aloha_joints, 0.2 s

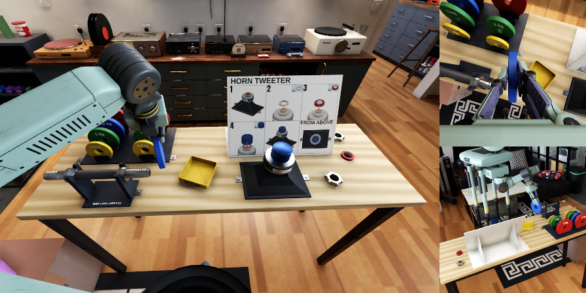R joints -71 104 63 127 87 89 -60, 672 30 1009, 46 3 -88, 2 -100 -2, 16. Torso joints 618. Base. Camera 235 -25 1352, 68 -21 -70, -30 -96 0
[-1.247, 1.816, 1.107, 2.223, 1.525, 1.556, -1.051, 0.13, 0.618, 0.000, 0.000, 0.000]

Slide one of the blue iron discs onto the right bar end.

[-1.337, 1.717, 1.095, 2.306, 1.502, 1.527, -0.876, 0.00, 0.619, 0.000, 0.000, 0.000]
